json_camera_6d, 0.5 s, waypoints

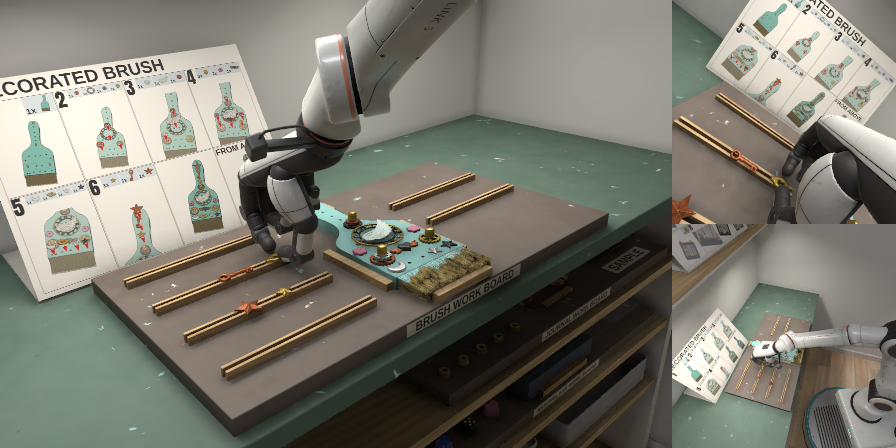R -75 44 820, 3 90 43, -62 -32 72, 5, tips 24 47 154, 25 86 157, 9 62 105, -14 57 94, -30 55 85. Base. Camera 1205, -4 -91 -41
{"arm": {"position": [-0.075, 0.044, 0.820], "rotation": [-0.783, 0.285, -0.552, -0.621, -0.321, 0.715], "gripper": 0.005, "thumb": [0.024, 0.047, 0.154], "index": [0.025, 0.086, 0.157], "middle": [0.009, 0.062, 0.105], "ring": [-0.014, 0.057, 0.094], "little": [-0.030, 0.055, 0.085]}, "base": [0.000, 0.000, 0.000]}

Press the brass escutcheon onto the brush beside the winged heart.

{"arm": {"position": [-0.074, 0.045, 0.820], "rotation": [-0.784, 0.285, -0.552, -0.621, -0.322, 0.715], "gripper": 0.000, "thumb": [0.024, 0.051, 0.154], "index": [0.026, 0.078, 0.156], "middle": [0.008, 0.062, 0.105], "ring": [-0.014, 0.058, 0.093], "little": [-0.030, 0.055, 0.084]}, "base": [0.000, 0.000, 0.000]}
